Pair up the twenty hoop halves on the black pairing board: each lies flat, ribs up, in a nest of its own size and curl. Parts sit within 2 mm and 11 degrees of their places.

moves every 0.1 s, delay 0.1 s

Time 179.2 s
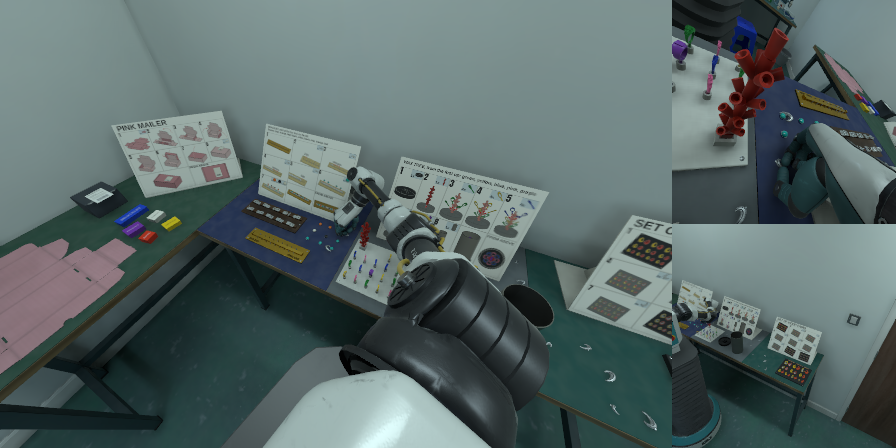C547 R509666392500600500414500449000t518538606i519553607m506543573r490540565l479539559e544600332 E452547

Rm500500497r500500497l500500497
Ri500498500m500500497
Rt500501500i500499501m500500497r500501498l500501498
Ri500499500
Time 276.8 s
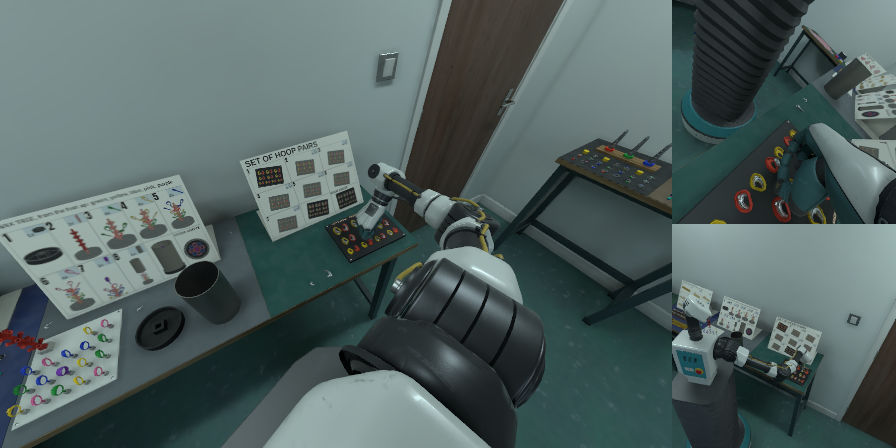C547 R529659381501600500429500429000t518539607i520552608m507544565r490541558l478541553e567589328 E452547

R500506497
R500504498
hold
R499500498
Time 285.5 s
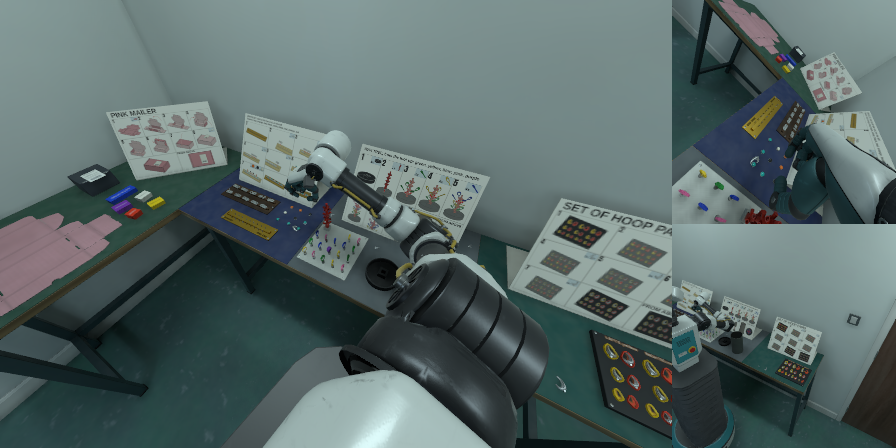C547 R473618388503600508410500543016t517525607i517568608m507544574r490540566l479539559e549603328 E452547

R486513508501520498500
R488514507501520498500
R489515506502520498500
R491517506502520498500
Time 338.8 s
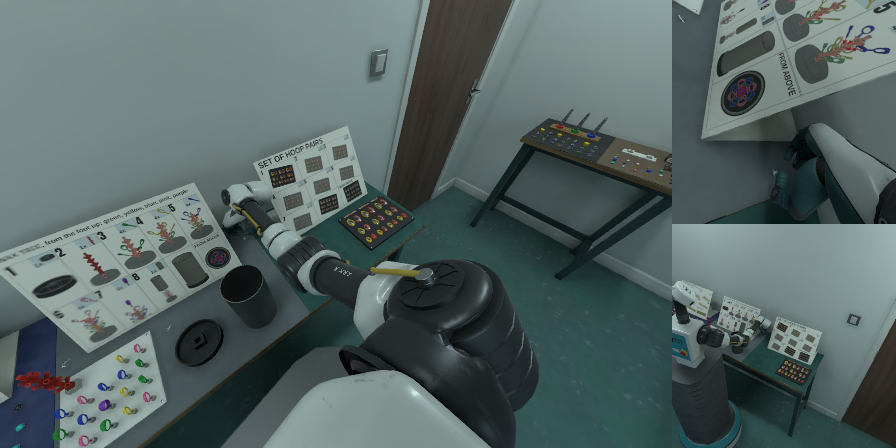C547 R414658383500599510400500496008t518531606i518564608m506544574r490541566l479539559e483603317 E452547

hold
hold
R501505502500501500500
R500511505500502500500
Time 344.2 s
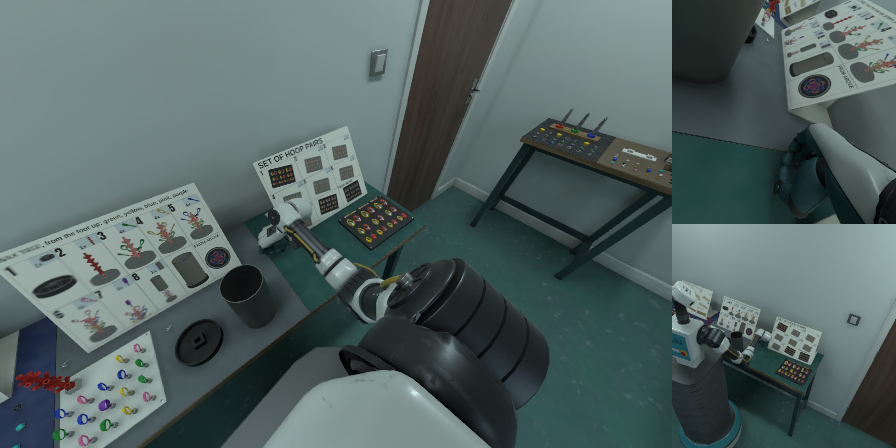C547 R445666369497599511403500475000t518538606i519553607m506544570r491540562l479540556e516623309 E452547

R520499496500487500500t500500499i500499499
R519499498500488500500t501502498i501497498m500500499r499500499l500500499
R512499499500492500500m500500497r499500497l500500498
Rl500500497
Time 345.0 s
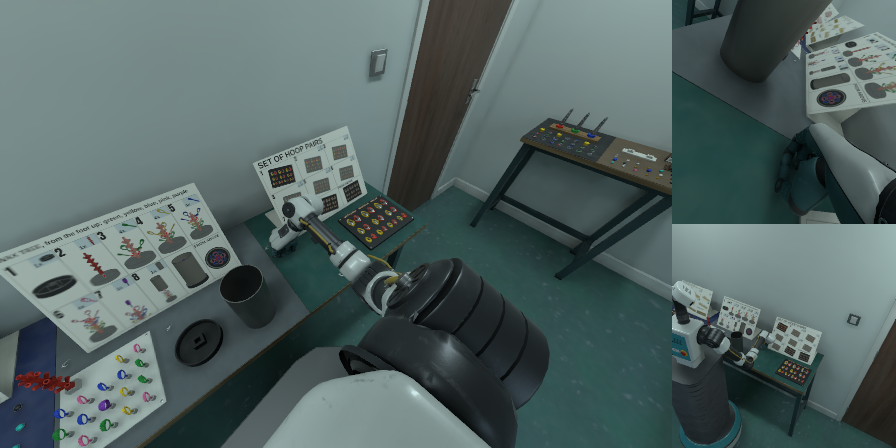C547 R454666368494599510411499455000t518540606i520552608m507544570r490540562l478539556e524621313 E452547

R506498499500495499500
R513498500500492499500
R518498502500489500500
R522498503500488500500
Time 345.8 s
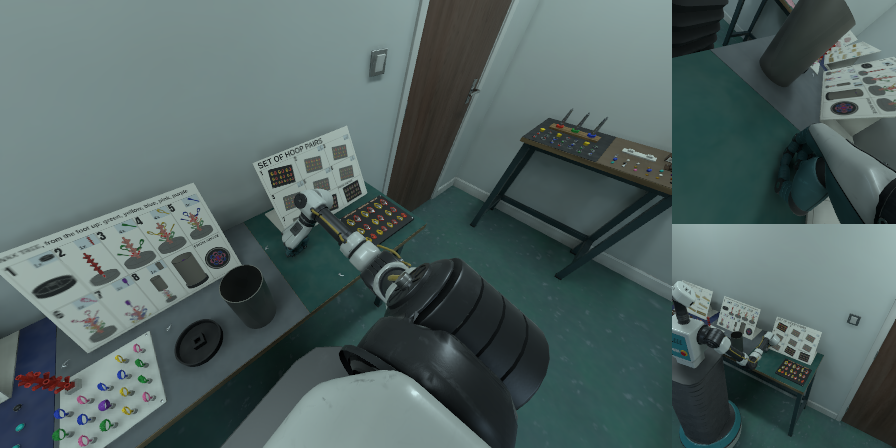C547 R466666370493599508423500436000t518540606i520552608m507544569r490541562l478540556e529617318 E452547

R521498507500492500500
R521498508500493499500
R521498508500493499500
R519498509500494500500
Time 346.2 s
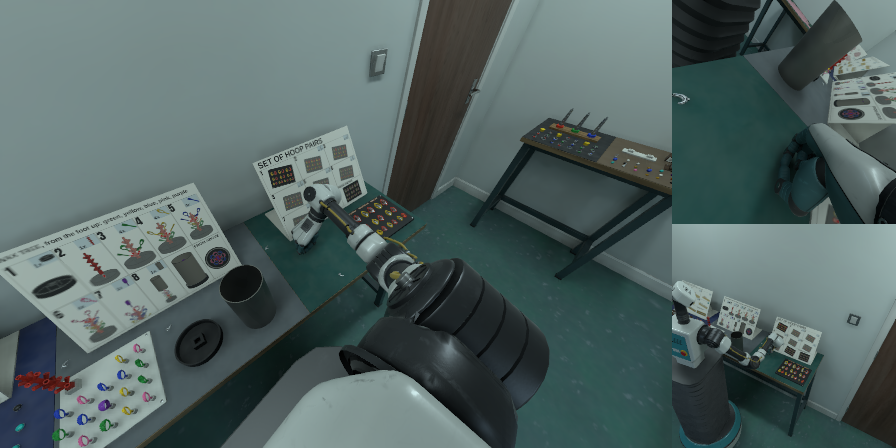C547 R474666373492599507431500428000t517540606i520551608m507544569r490541562l478540556e533614322 E452547

R517498508500495500500
R514498507500496500500
R512499505
R509499503500498500500
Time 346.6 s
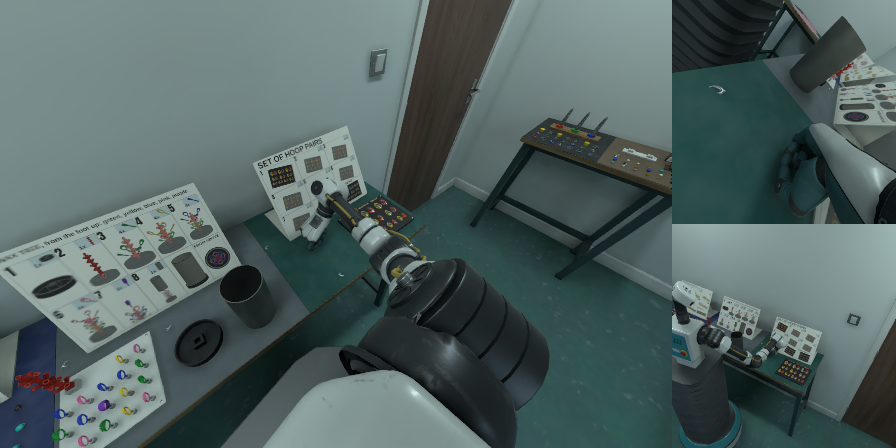C547 R482666377492599507437500423000t517540606i520551608m507544569r490541562l478540556e534611325 E452547

R507498502
R504498501
hold
hold
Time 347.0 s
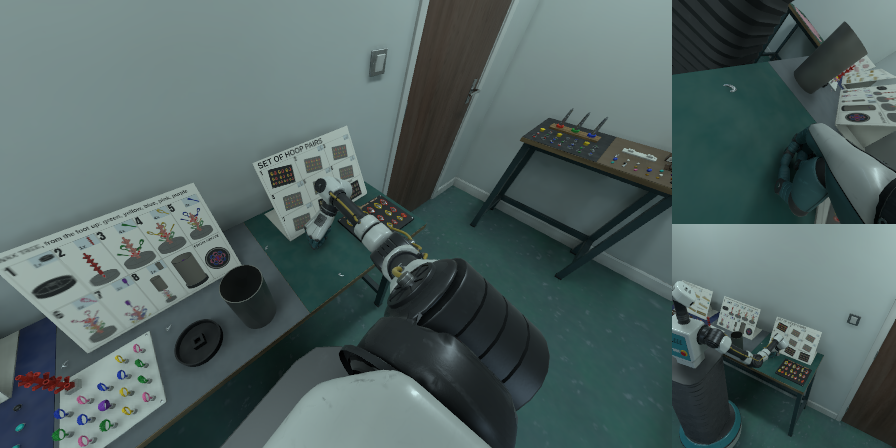C547 R485666378491599507438500422000t517540606i520551608m507544569r490541562l478540556e535610326 E452547

hold
hold
hold
R499498499
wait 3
Ri500499499
Rt500498500i499504500m500500502r500500501l501500501
Rt500493502i499509500m500500504r500500502l500500502
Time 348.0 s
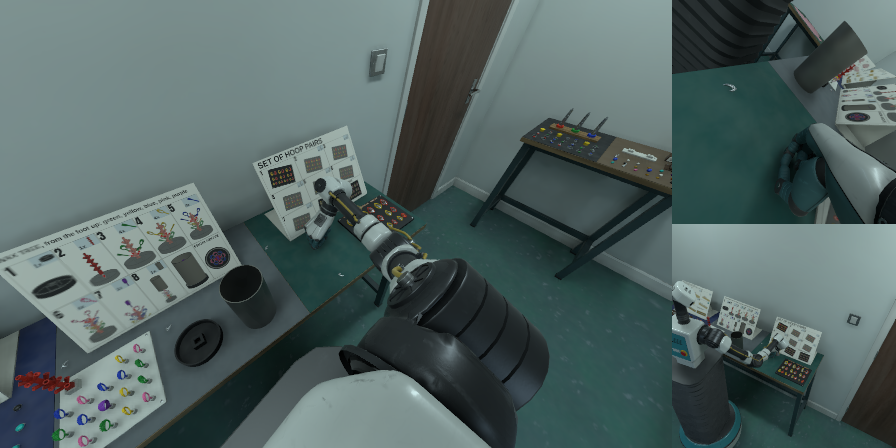C547 R484666378492599506438500422000t517540606i520552608m507544569r490541562l478540556e534610326 E452547

Rt500491501i498511500m500500502
Rm500500502r500500502l500500502
Rm500500502r500500502
hold
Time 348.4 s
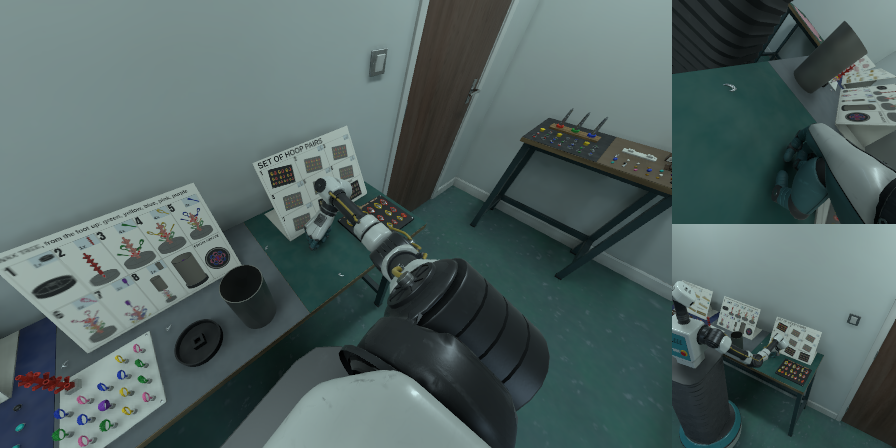C547 R484666378492599506438500422007t517531607i518563608m507544572r490541564l478540558e534610326 E452547

Rl501499501
Rr500499501
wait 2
R500495499
R500492499
R500488498
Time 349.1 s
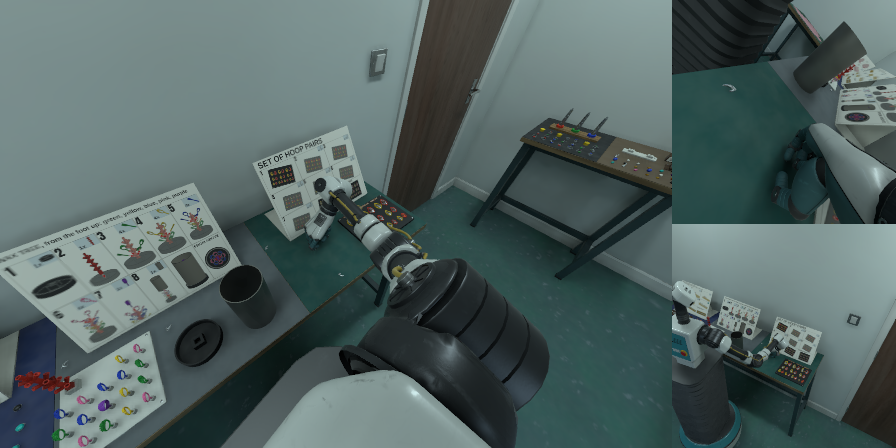C547 R484665378492599507438500422008t517531607i518563608m507544574r490540566l479539559e535610326 E452547

R499486498
R497483498500503499500
R494482498499508499500
R489479497499513499500
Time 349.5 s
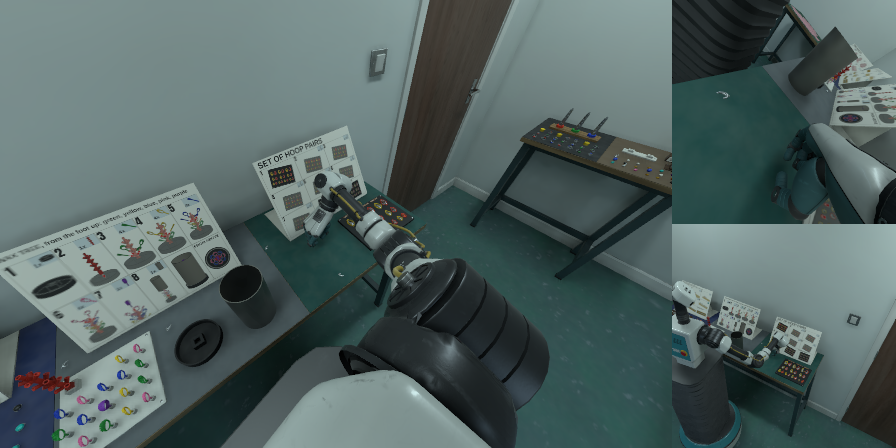C547 R483660378492599507436500423008t517531607i518563608m507544574r490540566l479539559e536609326 E452547

R483476497499516499500
R478473496499518500500
R475473496499519500500
R474474496499520499500
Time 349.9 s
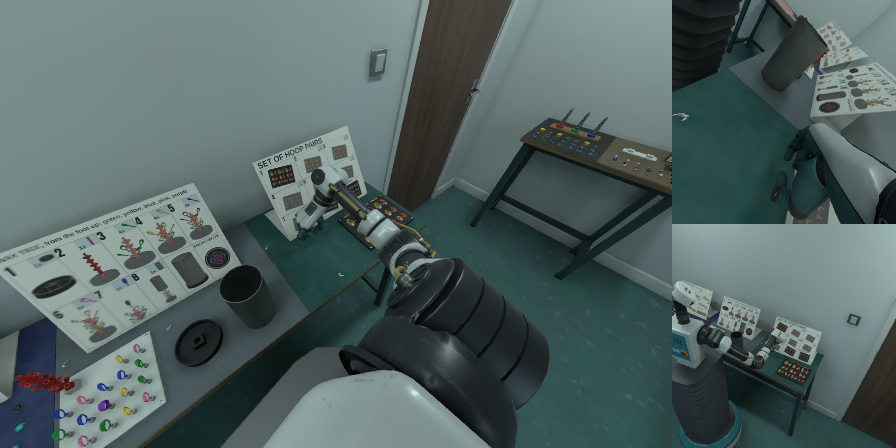C547 R478652378495600507422500437008t517531607i518563608m507544574r490540566l479539559e540608326 E452547

R472475496499520499500
R470479496499520500500
R468484495498520500500
R467491495498520500500
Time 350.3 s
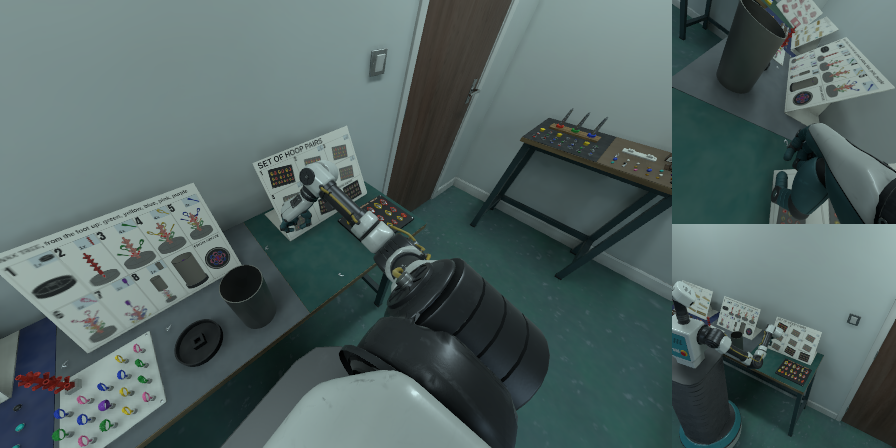C547 R465642376498600506407500464008t517531607i518563608m507544574r490540566l479539559e537610325 E452547

R465497495499520500500
R466506495499519499500
R467512495499519500500
R470517496499520500500
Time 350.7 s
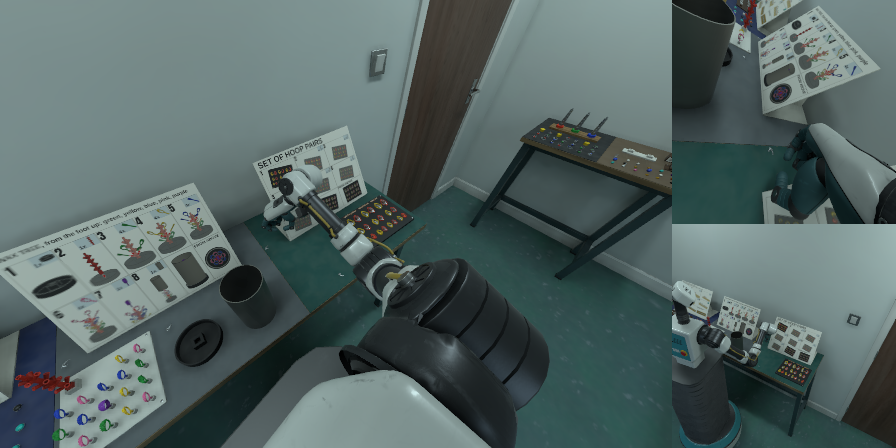C547 R452643375500600503400500491008t517531607i518563608m507544574r490540566l479539559e524616320 E452547

R473520496499520500500
R475521496499519500500
R479522496499517500500
R485520497500514500500
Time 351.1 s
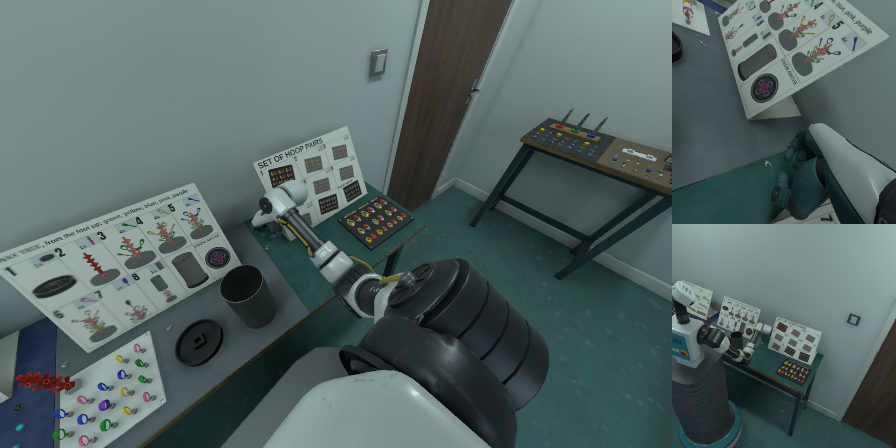C547 R441651374500600501402500519008t517531607i518563608m507544574r490540566l479539559e513621311 E452547

R491516497500511500500
R495510498500508500500
R498505498
R500502499501502500500
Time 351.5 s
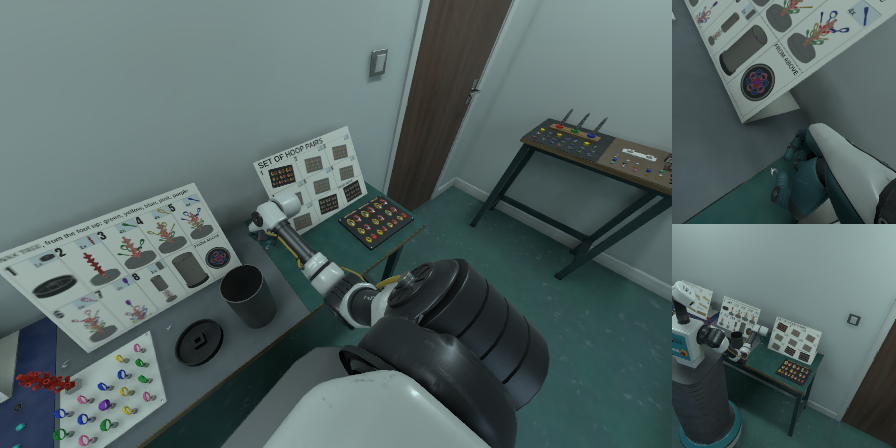C547 R437657373500600500405500532008t517531607i518563608m507544574r490540566l479539559e508623306 E452547

hold
hold
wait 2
R499504500500504500500
R499510501500509500500
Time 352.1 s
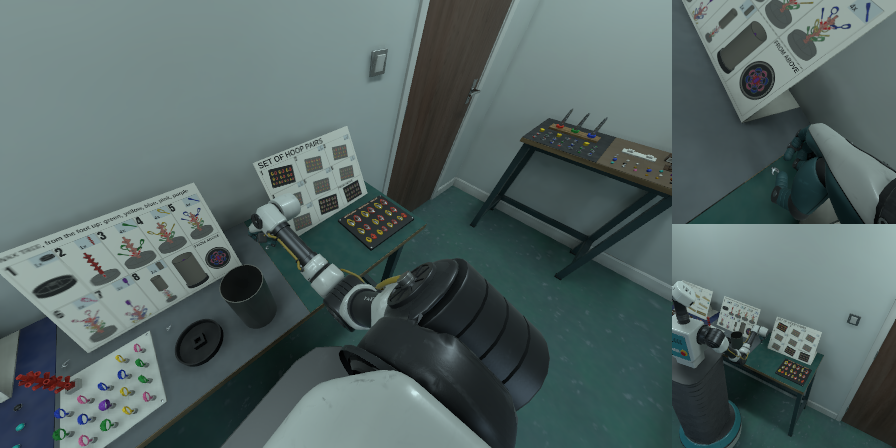C547 R437658373500600500406500533008t517531607i518563608m507544574r490540566l479539559e507624305 E452547

R500514501500511500500
R500513501500509500500
R500510501500506500500
R500507500
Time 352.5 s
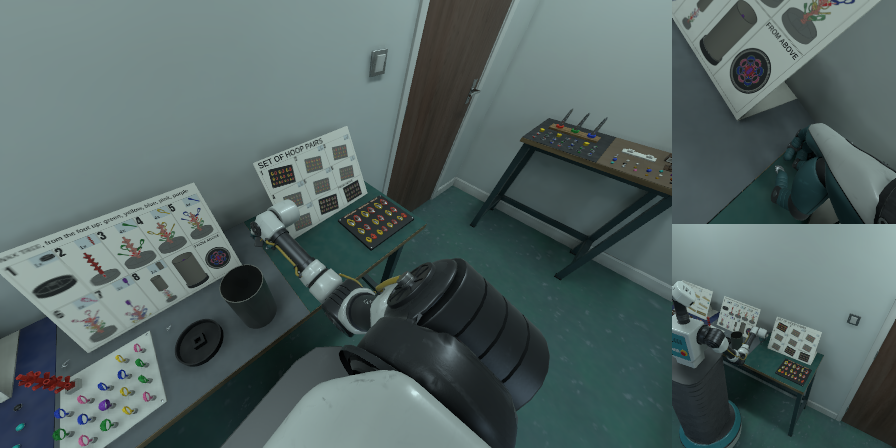C547 R437663374500600500411500545008t517531607i518563608m507544574r490540566l479539559e506625302 E452547

R500504499
R500503499
hold
hold
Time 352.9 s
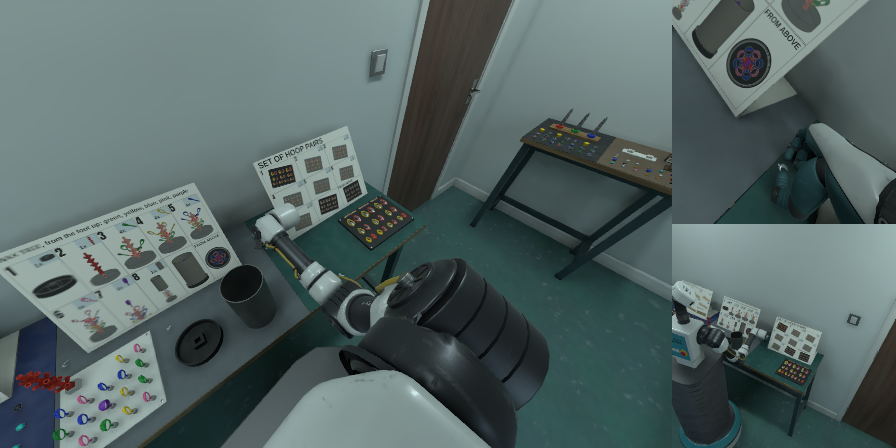C547 R437666375500600500412500547008t517531607i518563608m507544574r490540566l479539559e506625302 E452547

hold
Rt500505500i500495501
hold
hold
Ri501494500
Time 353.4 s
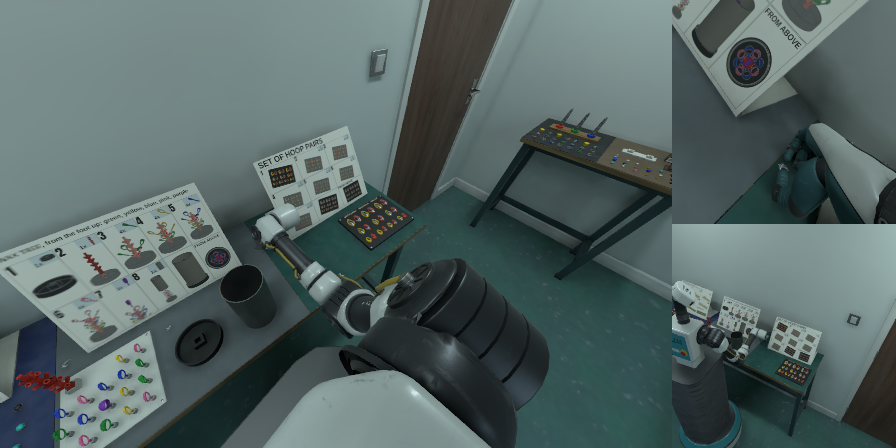C547 R437666375500600500412500547005t517533607i518562608m507544574r490540566l479539559e506625302 E452547

Rt500501500i501494500
Rt500496500
Rt500499498i500498498m500500499
Rt500500499m500500498r500500498l500500498
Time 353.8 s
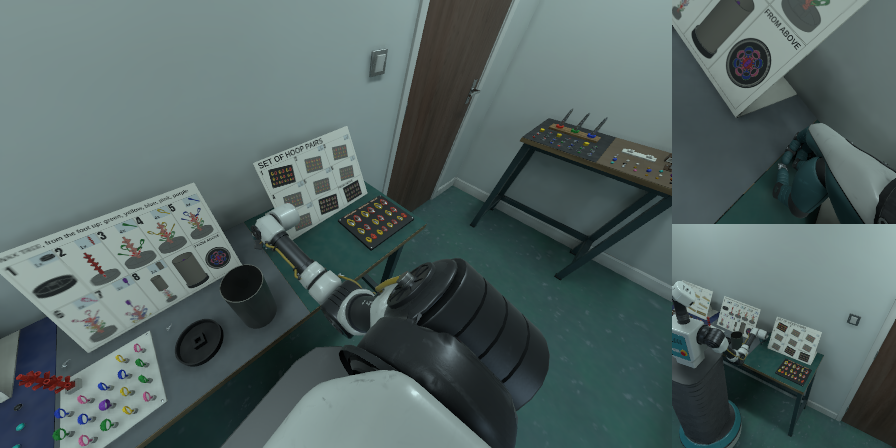C547 R437666375500600500412500547000t517535607i519557609m507544574r490540566l479539559e506625302 E452547

Rt500503499i500498498m500500497r500500497
Ri500498500m500500497l500500498
Rm500500497r500501498l500501498
Rr500501498
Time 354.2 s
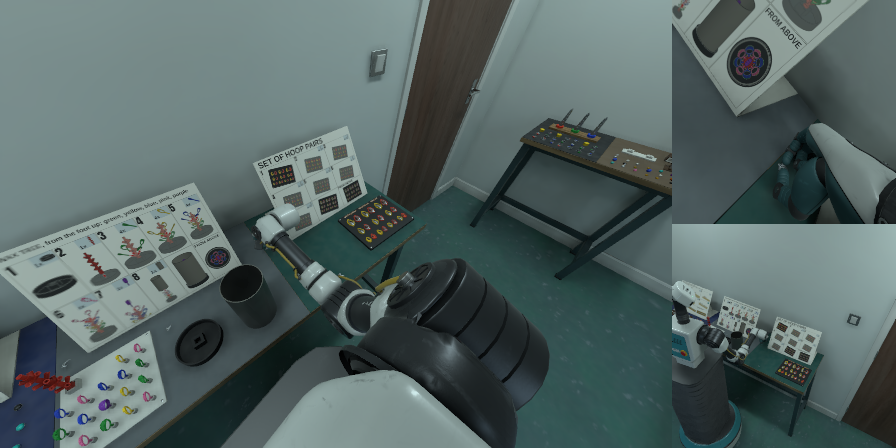C547 R437666375500600500412500547000t517535605i519556608m507544571r490540563l479539558e506625302 E452547

hold
hold
R500498498
R500497498
R501497497i500498499
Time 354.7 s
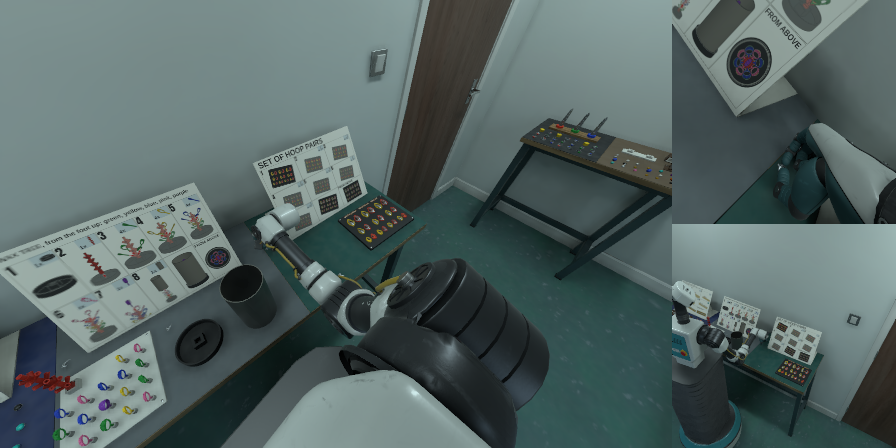C547 R437666375500600500412500547000t517536605i519555608m507544569r490541562l478540556e506625302 E452547

R503497496501498500500t500501500
R505498494501495500500
R507498493500493500500t500504501i500500501m499500505r500499504l501499504
R509498491500492500500
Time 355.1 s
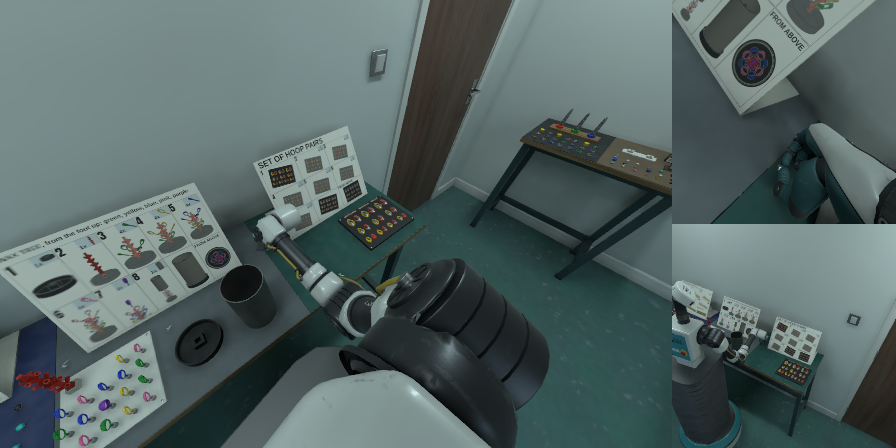C547 R438666373500600500410500544000t517536605i519553607m507544569r490541562l478540556e508626301 E452547

R512498490500490500500t500504501
R514499489500488500500t500504500
R515499489500487500500t500500499i500498499
R516500490500486500500t500500499i500497498m500500498r500501498l500500498
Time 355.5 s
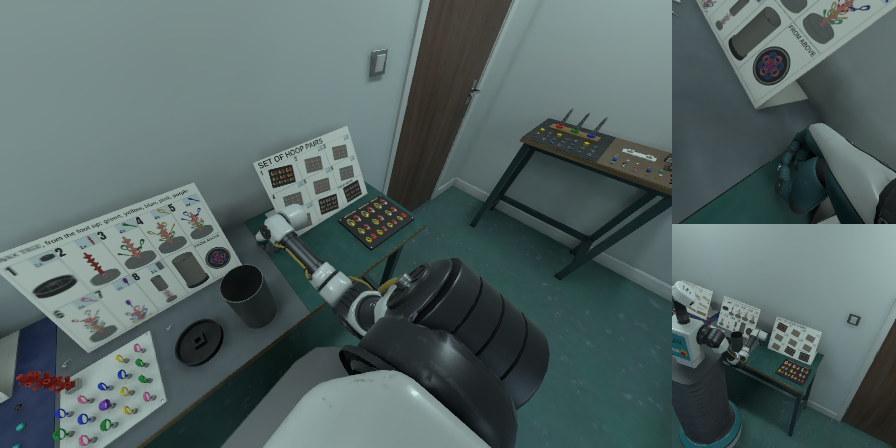C547 R442666371500600500406500534000t517540606i519555609m506543574r490540566l479539560e513626302 E452547

R516500492499486500500m500500497
R516499494499486500500t501501500i501497499r500500497l500500497
R516499495500486500500m500500497r500500498
R516499496500486500500r500500498l500501498
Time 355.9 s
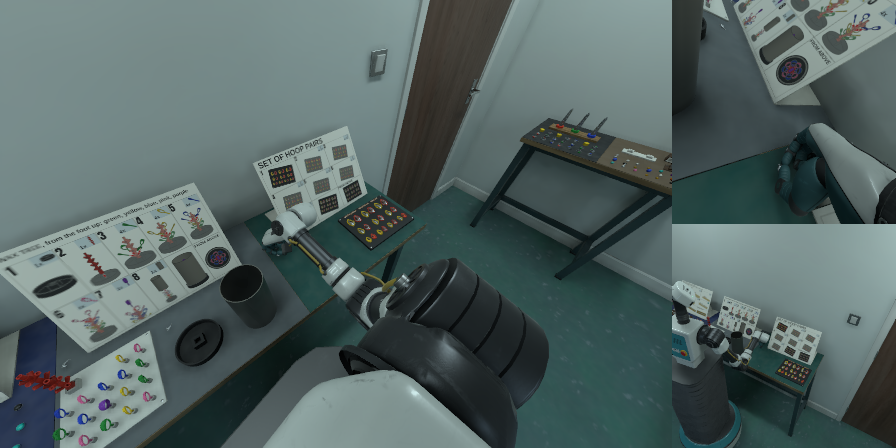C547 R448666367500600500401500515000t517540606i519554608m506543572r490541564l479539558e521626304 E452547

R516499497500486500500
R516499498499486500500
R516499499500486500500
R516499501500486500500
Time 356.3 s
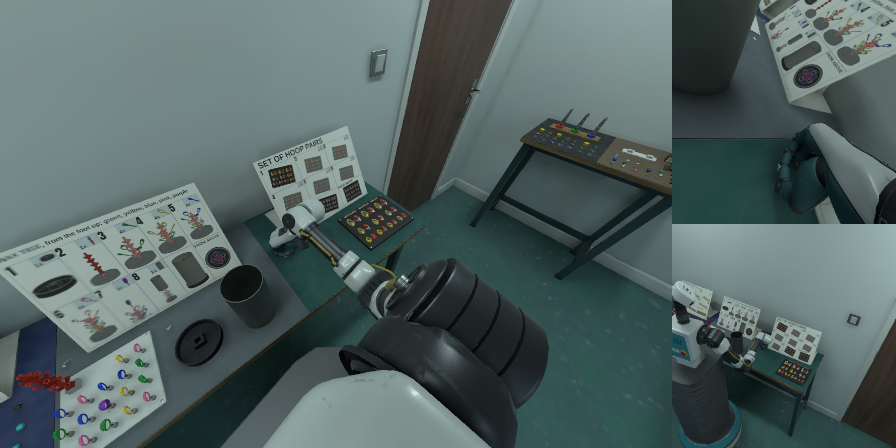C547 R454666366500600500400500495000t518540606i519554608m506543569r490541562l478540556e527624308 E452547

R517500502500486500500
R517500504500487500500
R518499506500487500500
R518499507500486500500
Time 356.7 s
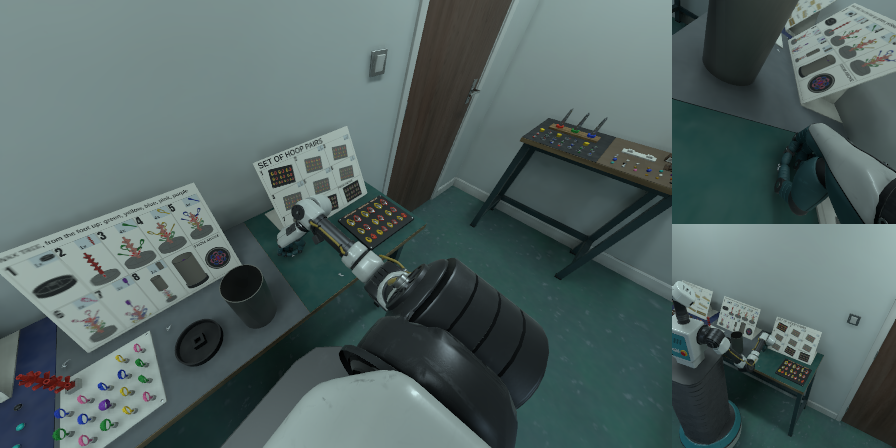C547 R461666367500600500404500474000t518540606i519554608m506543569r490541562l478540556e532621313 E452547

R518500508500486500500
R517500510500487499500
R517499510500488499500
R517499511500489500500
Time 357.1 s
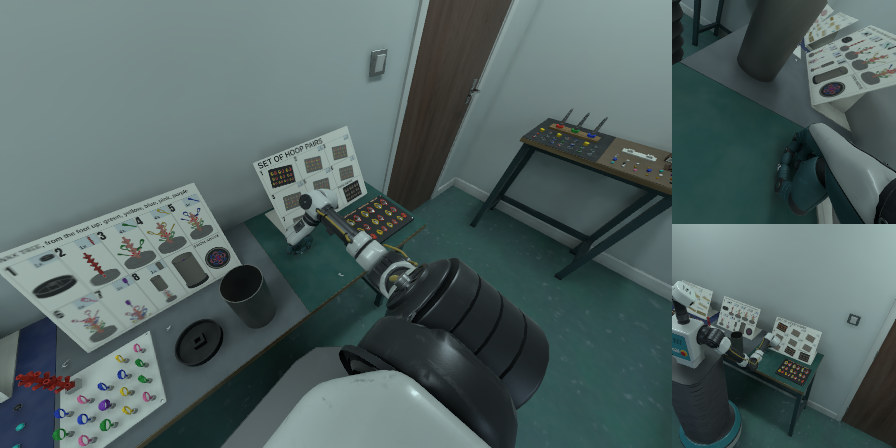C547 R468666370499600500409500458000t518540606i519554608m506543569r490541562l478540556e533617318 E452547

R516500512500489500500
R514500512500491500500
R512499511500492499500
R510499509500494499500
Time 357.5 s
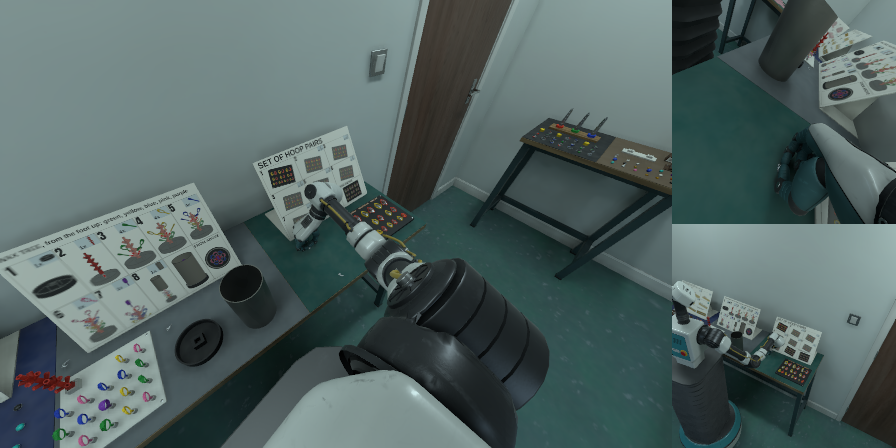C547 R474666375499600500417500444000t518540606i519554608m506543569r490541562l478540556e531613323 E452547

R508499508500495500500
R506499505500497500500
R504500504500498500500
R502500502
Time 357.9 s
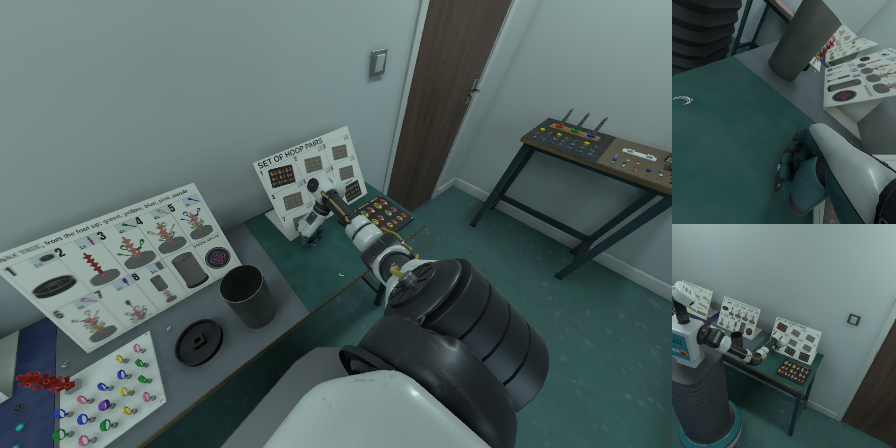C547 R478666379500600500422500437000t518540606i519553608m506543569r490541562l478540556e529610326 E452547

hold
hold
hold
Rt500498500i500501499m500500501r500500501l501500501
Rt500493502i499506500m500500502r500500502l500500502
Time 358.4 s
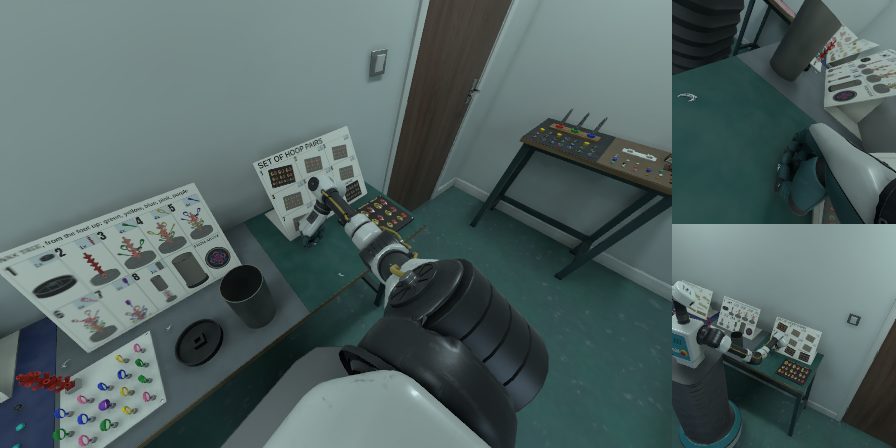C547 R479666380500600499423499436000t518540606i519554608m506543569r490541562l478540556e528610327 E452547

Rt500490502i499509500r500499503l500499503
Rt500491502i499509501m500500502r500500502
Rt500493501i499505500m500500502r500500502
Rt500498499m500500503r500500502
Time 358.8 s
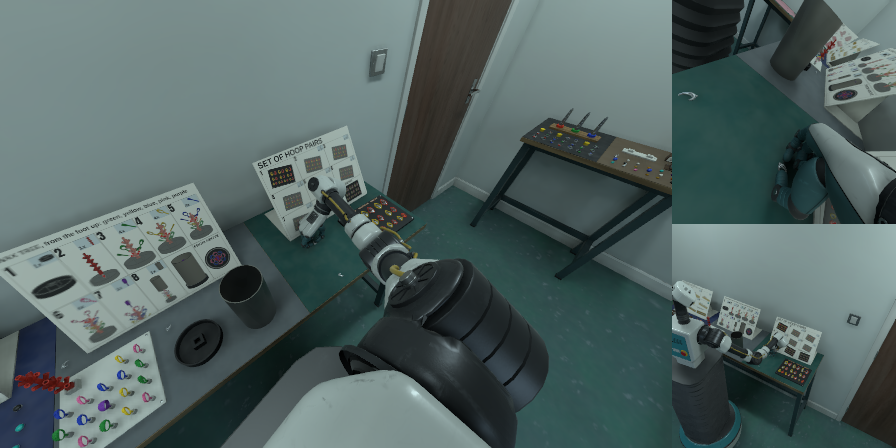C547 R479666380500600499423500436007t518531607i518563608m506543572r490540565l478539559e528610326 E452547

hold
Rt500501499
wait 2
R500495498t500501499i500499499
R500492498t500502499i500498499m500500498r500500498l501500499
R501488499t500501500i500499500m500501500r500500499l501500500
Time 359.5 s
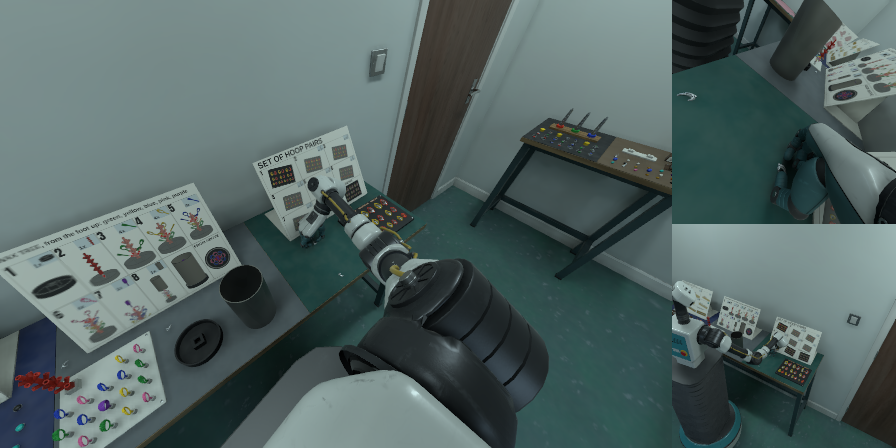C547 R479666379500600500423500436008t518530606i518564608m506543574r490540566l478539559e528610326 E452547

R501486499t500501500i500499500m500500498r500500498l500500499
R500489499500503500500t500501500i500499500m500500498r500501498l500501498
R500495498500508500500m500500497
R500497498500513500500m500500502r500500501l500500501
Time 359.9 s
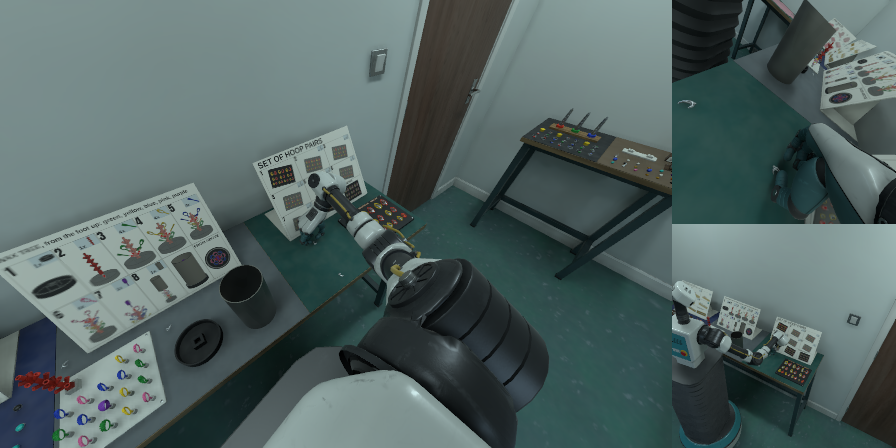C547 R479662380500600500423500437006t518532606i518563607m506543573r490540565l479539558e530609327 E452547

R500498498500516500500t500501500i500499500m500500501r500500501l500500501
R500497499501518500500m500500503r500500502l500499502
R500498499501519500500m500500499r500500499l501500500
R500497499500520500500t500501500i500499500m500500498r500500498l501500499
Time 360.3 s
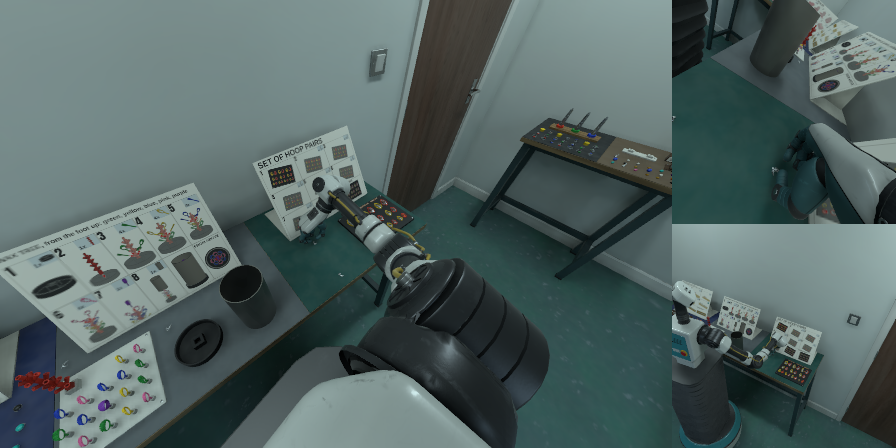C547 R479661379500600500411500455004t518533606i518562607m506543573r490541565l478539558e538610324 E452547

R500497499500520500500m500500501r500500501l500500501
R500497498500520500500t500500501
R500498498500520500500
R500498499500520500500
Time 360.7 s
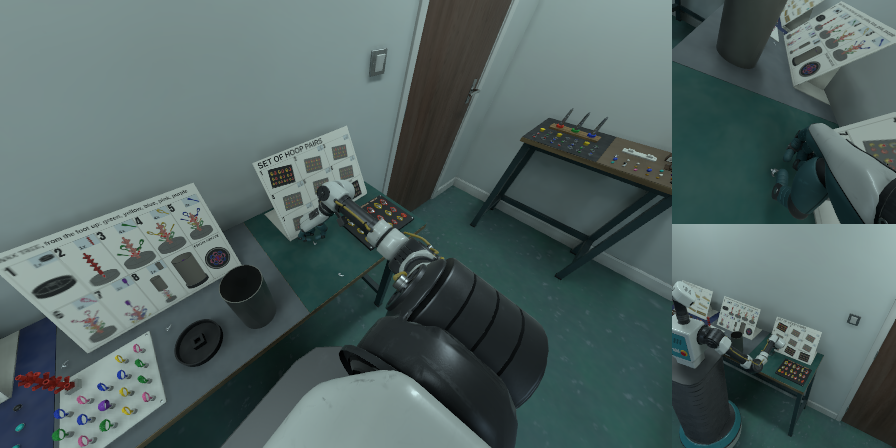C547 R479661380500600500402500481003t518534606i518561607m506543573r490540565l479539559e546611321 E452547

R500498499501519500500
R500497499501519500500
R499497499500520501500
R499497499500520501500
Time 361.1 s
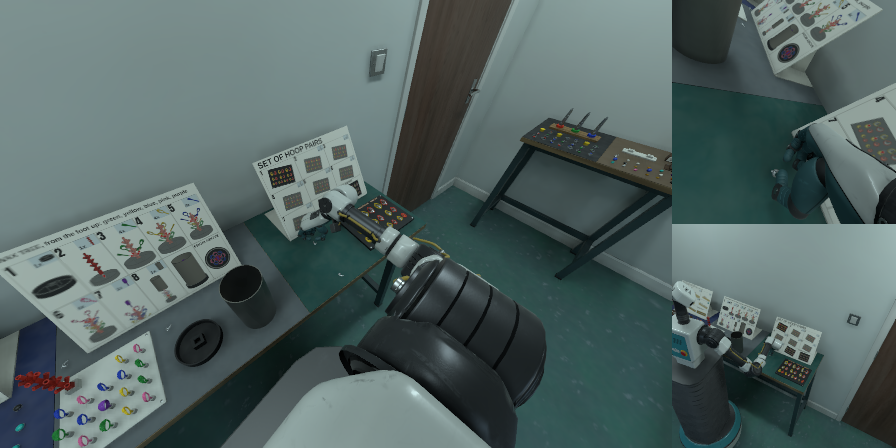C547 R479660379500600500400500509004t518533607i518561607m506543574r490541566l478539560e553612317 E452547

R499498499500520500500
R500498499500520500500
R500498499500520500500
R500498499501519500500
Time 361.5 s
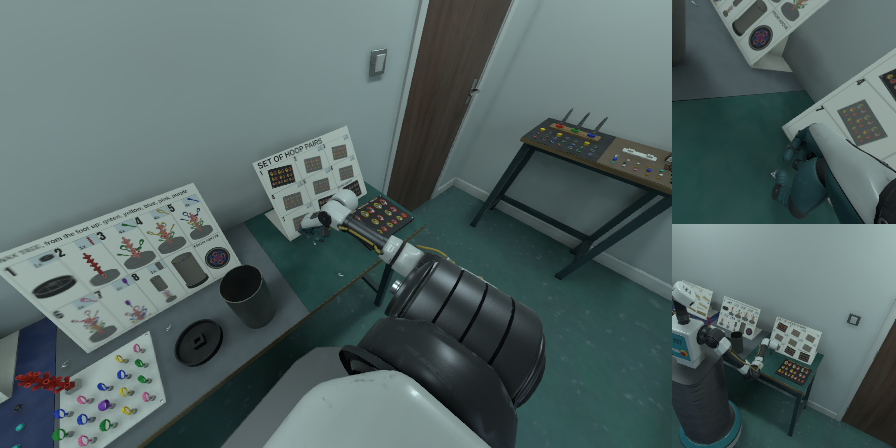C547 R479660380500600500406500533004t518533607i518561607m506543574r490541566l478539560e555614313 E452547

R499498499501519500500
R499498499500520499500
R499498499500520499500
R499498499500520500500
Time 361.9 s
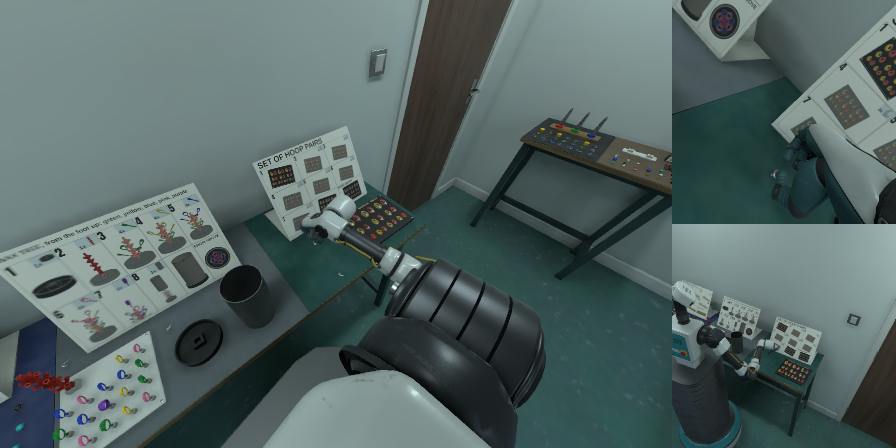C547 R479660380500600500420500560004t518533607i518561607m506543574r490541566l478539560e554618308 E452547

R499497499500520500500
R500498499500519499500
R499498500501518499500
R499498499501512500500
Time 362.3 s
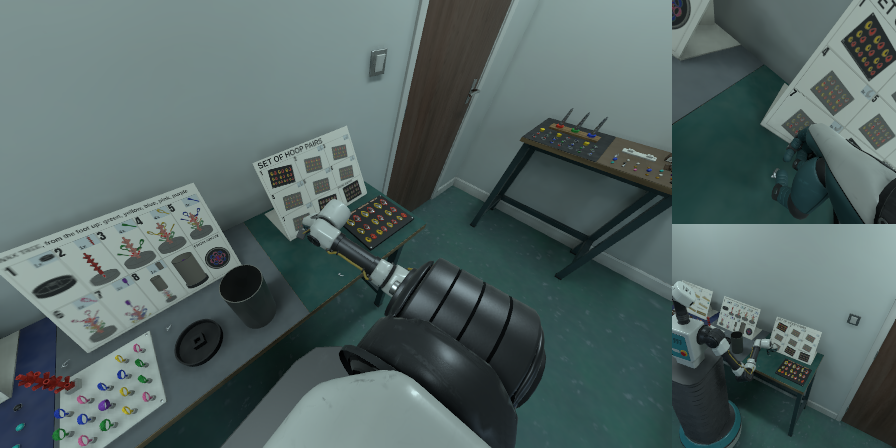C547 R479659380500600500440500580004t518533607i518561607m506543574r490541566l478539560e549622303 E452547

R499498499500505500500
hold
hold
hold
